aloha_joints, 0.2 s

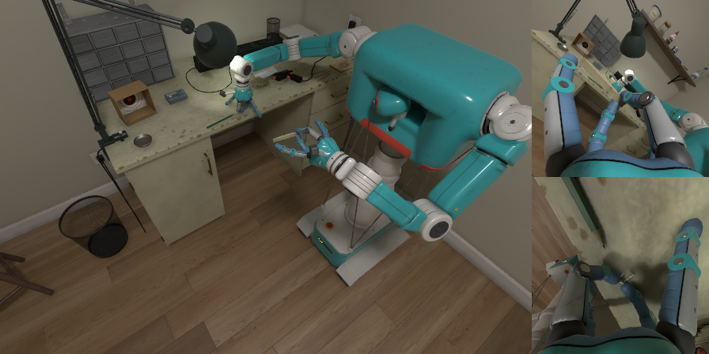R joints 5 67 0 99 66 -95 162, 363 -546 748, 0 -1 -100, -88 -48 1, 7, tips 0 -10 110, 91 0 113, 0 10 110, -81 0 120. L joints 43 9 -15 100 -95 59 -39, 474 -55 1023, 9 -100 0, 1 0 100, 4, tips 0 8 123, 75 0 122, 0 -9 122, -76 0 122. Torso joints 355. Camera 881 372 1540, -37 -52 -77, -82 57 1
[0.754, 0.150, -0.266, 1.753, -1.660, 1.038, -0.673, 0.03, 0.000, 0.008, 0.123, 0.075, 0.000, 0.122, 0.000, -0.009, 0.122, -0.076, 0.000, 0.122, 0.094, 1.163, -0.004, 1.735, 1.157, -1.664, 2.826, 0.06, 0.000, -0.010, 0.110, 0.091, 0.000, 0.113, 0.000, 0.010, 0.110, -0.081, 0.000, 0.120, 0.355]

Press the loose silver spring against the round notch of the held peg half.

[0.754, 0.150, -0.266, 1.751, -1.659, 1.038, -0.673, 0.00, 0.000, -0.009, 0.113, 0.075, 0.000, 0.122, 0.000, 0.015, 0.105, -0.075, 0.000, 0.122, 0.096, 1.160, -0.007, 1.727, 1.161, -1.664, 2.820, 0.00, 0.000, -0.007, 0.108, 0.088, 0.000, 0.116, 0.000, 0.005, 0.108, -0.087, 0.000, 0.117, 0.355]
